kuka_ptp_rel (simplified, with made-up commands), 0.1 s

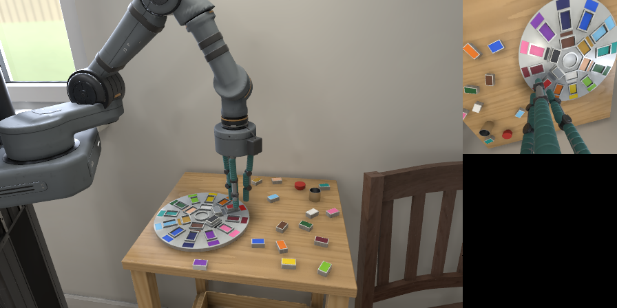R joints -37 62 38 116 -8 30 56, 491 -52 52, 0 0 -100, -100 -2 0, 29. Torso joints 760. Base. Camera 307 -753 500, 22 89 -41, 97 -26 -4

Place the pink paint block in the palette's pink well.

PTP_REL {A1 2.53, A2 -3.34, A3 1.41, A4 -4.92, A5 -1.09, A6 4.19, A7 -0.64}
GRIP(35.4)
